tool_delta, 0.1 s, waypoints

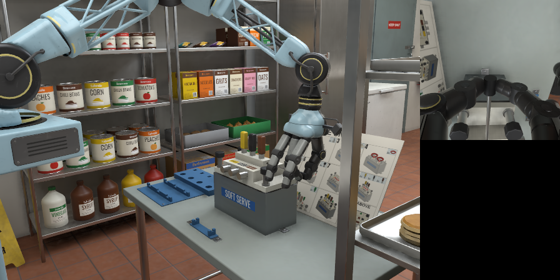R 243 329 956, -7 100 -1, -83 -6 -56, 11, tips 0 -18 175, 30 94 176, 0 16 177, -30 96 176. Base. Camera 527, -1 23 97, 100 3 0

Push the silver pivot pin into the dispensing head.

R490500500500499500489t500518492i500501500m500473487r500501500 B500500500
